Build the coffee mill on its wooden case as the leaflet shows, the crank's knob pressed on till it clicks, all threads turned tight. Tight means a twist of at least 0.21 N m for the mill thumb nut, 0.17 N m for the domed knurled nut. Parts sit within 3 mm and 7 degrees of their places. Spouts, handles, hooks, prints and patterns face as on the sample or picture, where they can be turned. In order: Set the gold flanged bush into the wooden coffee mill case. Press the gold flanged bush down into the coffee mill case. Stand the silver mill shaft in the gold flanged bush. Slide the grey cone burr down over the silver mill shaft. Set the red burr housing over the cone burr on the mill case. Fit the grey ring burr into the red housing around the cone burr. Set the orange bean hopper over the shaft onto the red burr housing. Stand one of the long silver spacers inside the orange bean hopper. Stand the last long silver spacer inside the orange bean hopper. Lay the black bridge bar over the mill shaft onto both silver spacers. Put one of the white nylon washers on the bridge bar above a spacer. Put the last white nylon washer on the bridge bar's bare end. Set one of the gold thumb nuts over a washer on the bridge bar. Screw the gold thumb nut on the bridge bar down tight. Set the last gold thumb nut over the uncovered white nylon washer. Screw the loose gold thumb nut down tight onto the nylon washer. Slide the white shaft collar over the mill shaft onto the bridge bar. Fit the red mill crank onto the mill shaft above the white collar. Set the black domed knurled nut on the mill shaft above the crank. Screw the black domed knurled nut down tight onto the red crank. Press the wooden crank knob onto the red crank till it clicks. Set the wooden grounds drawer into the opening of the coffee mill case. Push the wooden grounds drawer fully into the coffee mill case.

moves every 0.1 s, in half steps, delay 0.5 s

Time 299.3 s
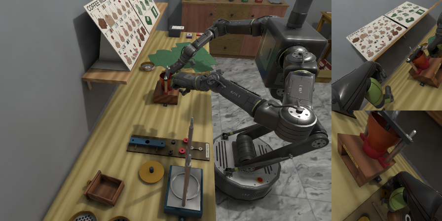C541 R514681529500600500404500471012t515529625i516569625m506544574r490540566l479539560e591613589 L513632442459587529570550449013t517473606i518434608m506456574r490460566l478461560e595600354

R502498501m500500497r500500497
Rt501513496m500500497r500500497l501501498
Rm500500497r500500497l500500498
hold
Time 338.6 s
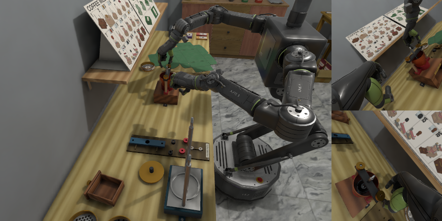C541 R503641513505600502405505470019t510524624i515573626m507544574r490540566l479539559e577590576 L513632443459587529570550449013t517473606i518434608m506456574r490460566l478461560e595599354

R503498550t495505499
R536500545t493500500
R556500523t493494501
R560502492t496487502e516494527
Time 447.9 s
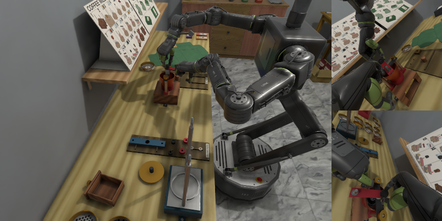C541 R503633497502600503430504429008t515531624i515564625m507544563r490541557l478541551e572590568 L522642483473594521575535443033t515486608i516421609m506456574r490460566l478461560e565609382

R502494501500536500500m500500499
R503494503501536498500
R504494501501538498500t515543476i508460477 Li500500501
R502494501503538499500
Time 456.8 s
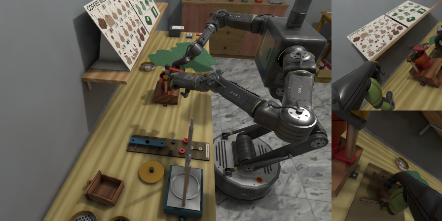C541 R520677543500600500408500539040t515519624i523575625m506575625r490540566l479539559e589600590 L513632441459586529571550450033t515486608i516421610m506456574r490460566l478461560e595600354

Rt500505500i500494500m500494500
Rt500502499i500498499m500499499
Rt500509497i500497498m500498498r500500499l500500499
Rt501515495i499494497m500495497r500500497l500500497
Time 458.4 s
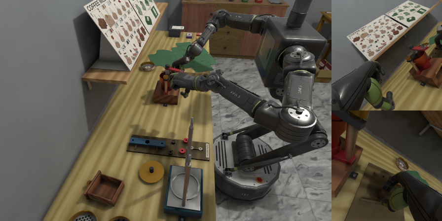C541 R520676543500600500408500539019t515530624i524564625m506564625r491540559l479540554e589600590 L513632441459587529571550451033t515486608i516421610m506456574r490460566l478461560e595600354

R502480501r500502499l500501499
R502456501
R500428500e505460508
R503412499e506450507
R503402491500504500500e502454501
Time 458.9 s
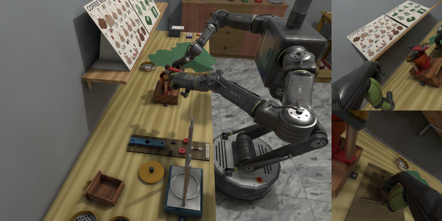C541 R520677543500600500408500539019t515529624i524564625m506564625r490541557l478541552e589600590 L513632441459586529571550451033t515486608i516421610m506456574r490460566l478461560e595600354

R503402480500508500500e495454492
R503412458500516500500
R503424439501526498500
R504436427499532497500
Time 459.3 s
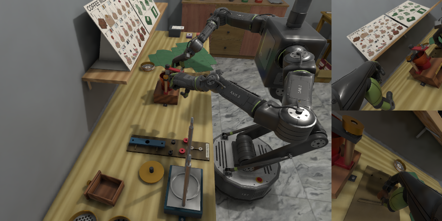C541 R520668543500600500408500539019t515529624i524564625m506564625r490543556l478542551e589595592 L513633442459587529571550450033t515486608i516421610m506456574r490460566l478461560e595600354

R504446420498536499500t503516495
R505450419500536500500e448470410
R506452421501534498500e456468407
R506450421501534498500e465460404
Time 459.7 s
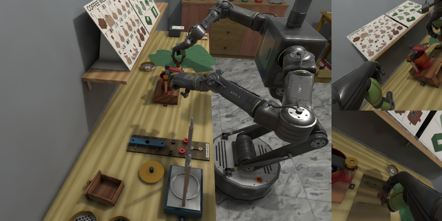C541 R520648538499600500411499545019t515529624i524564625m506564625r490543556l478542551e588585589 L513633442459587529571550450033t515486608i516421610m506456574r490460566l478461560e595600354

R508452422501534498500e474454399
R506452421500536500500e483456396
R505452423500536500500e489470398
R506454427500532500500
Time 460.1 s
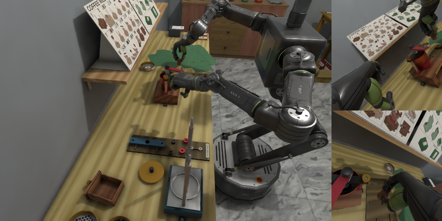C541 R521635521500600500426500567019t516529624i524564625m506563625r490543556l478542551e577579573 L513633441459587529571550451033t515486608i516421610m506456574r490460566l478461560e595600354

R505464436498528499500
R503492456498520499500
R504516478500510500500
R502516494500504500500
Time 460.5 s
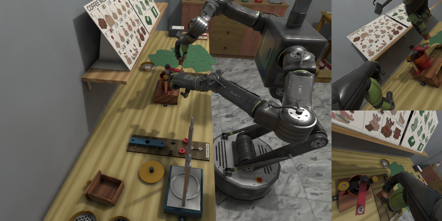C541 R522625503500600500446500584019t516529624i524564625m506563625r490543556l478542551e571569550 L513633441459587529571550451033t515486608i516421610m506456574r490460566l478461560e595600354

hold
hold
hold
R503500503
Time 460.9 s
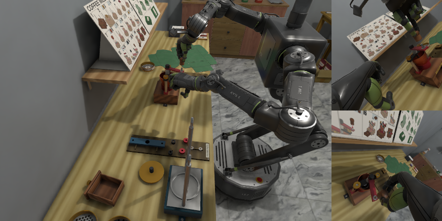C541 R523618489500600500466500594019t516529624i524564625m506563625r490543556l478542551e569568532 L513633441459586529571550451033t515486608i516421610m506456574r490460566l478461560e595600354

R502502505
R502504507
R502506507
R502506505
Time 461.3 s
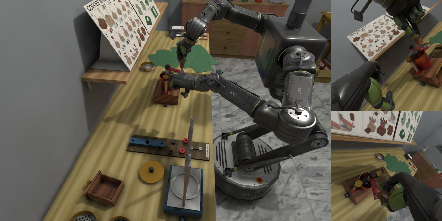C541 R522620488500600500467500595019t516529624i524564625m506563625r490543556l478542551e569570531 L513632441459586529571550450033t515486608i516421610m506456574r490460566l478461560e595600354

R503506503
R504508501
R504508501
R504508501
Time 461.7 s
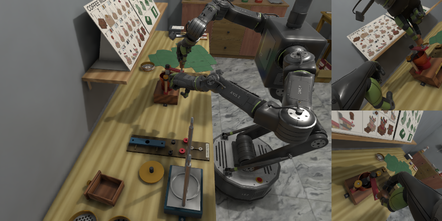C541 R522621489500600500467500594019t516529624i524564625m506563625r490543556l478542551e569570532 L513633441459587529571550451033t515486608i516421610m506456574r490460566l478461560e595600354

R502508501
R501508503
R503508503
R504508501
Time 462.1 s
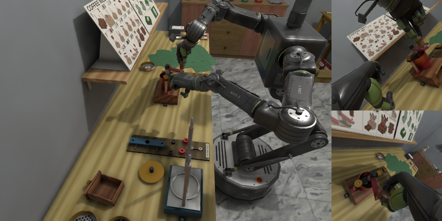C541 R522624489500600500467500594019t516529624i524564625m506563625r490543556l478542551e568571532 L513633441459586529571550451033t515486608i516421610m506456574r490460566l478461560e595600354

hold
hold
R501498503
hold
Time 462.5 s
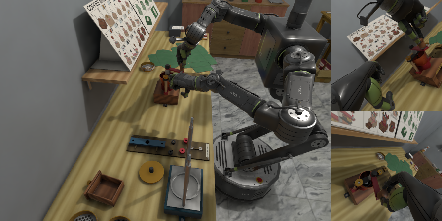C541 R522626489500600500467500594019t516529624i524564625m506563625r490543556l478542551e568572532 L513633441459586529571550451033t515486608i516421610m506456574r490460566l478461560e595600354

hold
Rt501516495i498490497m500494498
hold
hold
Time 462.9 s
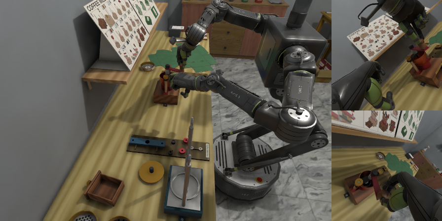C541 R523626489500600500467500594019t516529624i524564625m506563625r490543556l478542551e568573532 L513632441459586529571550451033t515486608i516421610m506456574r490460566l478461560e595600354

Rt502527490i498485495m499489496r500500501l500499501
R502500501t504539481i497478491m499482492
R502502501t505541480i497477491m499481491
R504506501t505541479i496477490m499480490l501500500
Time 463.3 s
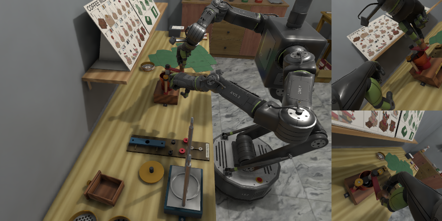C541 R523626489500600500467500594019t516529624i524564625m506563625r490543556l478542551e568573532 L513633441459586529571550451033t515486608i516421610m506456574r490460566l478461560e595600354

R504510501r500500499
R501514503500502500500t507541479i494480491
R502516501
R502520501500500500500
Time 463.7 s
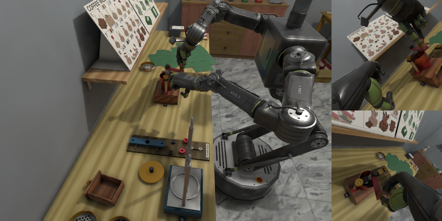C541 R522626489500600500467500594017t515531624i525563625m506563625r490543557l478541552e568573532 L513632441459586529571550451033t515486608i516421610m506456574r490460566l478461560e595600354

R501522503
R501498503
hold
hold
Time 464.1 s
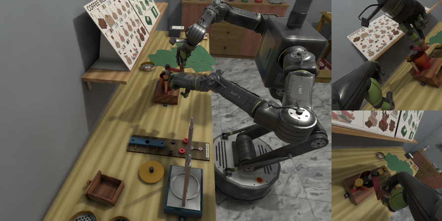C541 R522627489499600500468500595016t513531624i526560624m504563625r490543556l478541551e568573532 L513632441459586529571550451033t515486608i516421610m506456574r490460566l478461560e595600354

hold
Rt507541478i494481492
hold
R503502503500498500500t506537482i495483493m501482491l500501499
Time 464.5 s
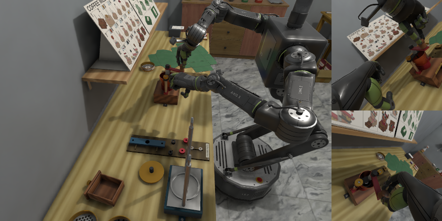C541 R522627489499600500468499595015t514531624i526560624m504563625r490543556l478541551e568573532 L513633441459587529571550451033t515486608i516421610m506456574r490460566l478461560e595600354

R505500508500490500500t505529488i497486496m502486494
R509498516498482499500t504524491i498489496m502489495
R509498522498476499500t504520493i498491497m502490496e508478537
R508498524500472500500t503517495i498492498m501491497e511470538
R508498524500470500500t502515495i498494498m501492497e512476543
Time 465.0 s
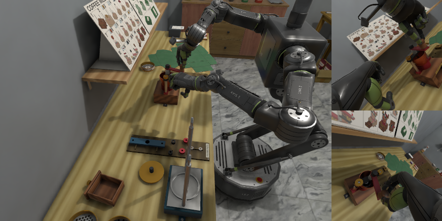C541 R522627489499600500468499595016t513531624i524561625m504563625r490543556l478541551e568573532 L513632441459586529571550451033t515486608i516421610m506456574r490460566l478461560e595600354

R506498525498470499500t502514496m500493497
R504498525499470502500t502514496i498495498
R504498525499470502500t502513497m500494498
R501498526500470500500
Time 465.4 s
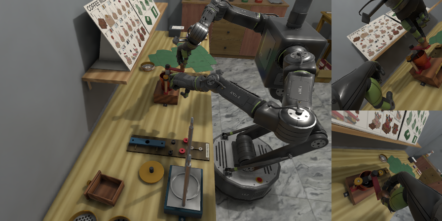C541 R523627491500600500456500590017t514530624i525561625m505563625r490543556l478542550e568571538 L513633441459587529571550451033t515486608i516421610m506456574r490460566l478461560e595600354

R498498527500470500500t502513497i499495499m501495498
R497498526499470502500t502512497
R495498524499470502500
R495498524500470500500
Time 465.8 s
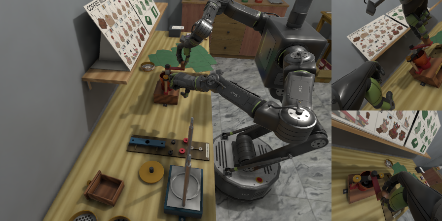C541 R524627497499600500437499577018t514529624i525562625m505563625r490543556l478542550e571567548 L513633441459586529571550451033t515486608i516421610m506456574r490460566l478461560e595600354

R493498525500470500500t501512497i499496499
R491498524500472500500
R491500524499472502500
R489500524499470502500
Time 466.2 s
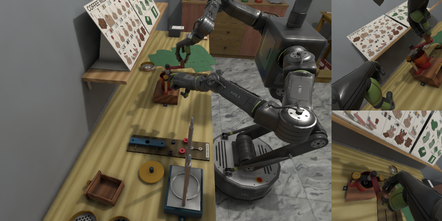C541 R524626502499600500421499561018t514529624i525562625m506563625r490543556l478542550e574567558 L513632441459586529571550451033t515486608i516421610m506456574r490460566l478461560e595600354

R488498521500470500500
R486498520500472500500
R486498520498472499500
R484500520497470501500t504512497
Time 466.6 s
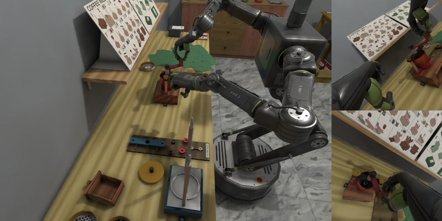C541 R522626507500600501409500541018t513529624i525562625m506563625r490543556l478542550e577568567 L513632441459586529571550451033t515486608i516421610m506456574r490460566l478461560e595600354

R483500517499470502500
R483498517500470500500
R482498515500470500500
R480500514499470502500
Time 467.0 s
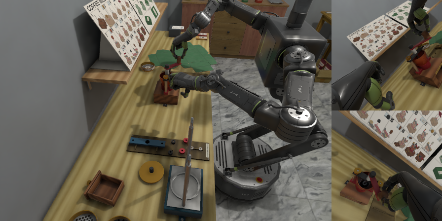C541 R519626512500600500402500519018t512529624i525562625m506564625r490543556l478542550e580571575 L513632441459586529571550451033t515486608i516421610m506456574r490460566l478461560e595600354

R481500512499472502500
R481500512500472500500
R479500509500470500500
R478500507500470500500e496510499
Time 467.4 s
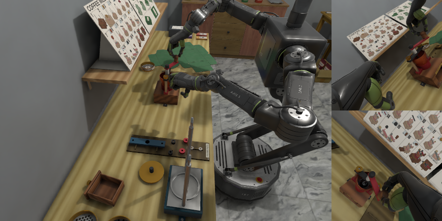C541 R515626515500600500400500496018t513529624i525562625m506564625r490543556l478542550e583574581 L513632441459586529571550451033t515486608i516421610m506456574r490460566l478461560e595600354

R481498506500472500500e495508496
R485500505499478502500
R490500503499486502500
R497498503500494500500
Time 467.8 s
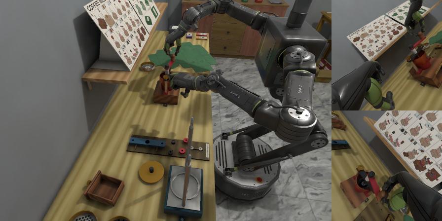C541 R510626518500600500404500474018t513529624i525562625m506563625r490543556l478542550e584578584 L513632441459586529571550451033t515486608i516421610m506456574r490460566l478461560e595600354

R501498503500498500500
hold
Rt505512497
hold
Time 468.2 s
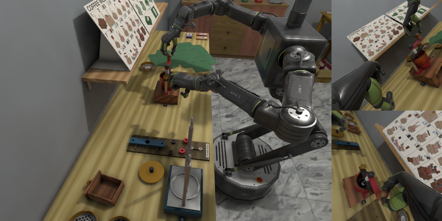C541 R506626519500600499411500454018t513529624i525562625m506563625r490543556l478542550e583580583 L513633441459587529571550451033t515486608i516421610m506456574r490460566l478461560e595600354

R506500500
R509500499
hold
hold
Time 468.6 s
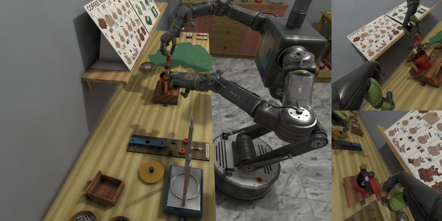C541 R505626519500600499413499451018t513529624i525562625m506563625r490543556l478542550e583581583 L513632441459586529571550451033t515486608i516421610m506456574r490460566l478461560e595600354

Rt503511497i499496499 L504476501500498500500
R502496501t501505499i499498499m500498499 L508452503499494497500
R504478501t500499500i500501500m500501500 L509428503497492497500
R505458504t500497500i500503500m500503500 L511412504497490497500
